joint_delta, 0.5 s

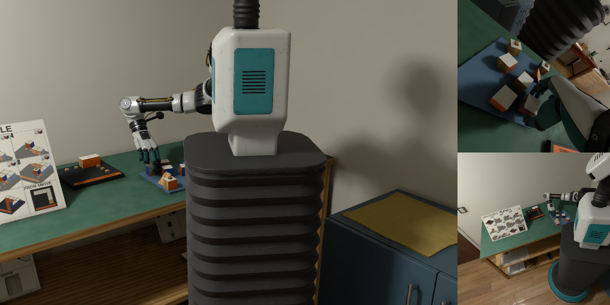R joints 3 55 77 85 -108 -124, 268 -505 42, 0 0 -100, -46 89 0, 47, tips 15 16 124, 23 78 126, 6 77 125, -10 40 66, -21 39 59. Torso joints 453. Base. Camera 158 1110 639, -11 -94 -32, -99 11 1

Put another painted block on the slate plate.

R500498499497501499471t500513500i500486500m500487500r500500499l501500499 B500500500
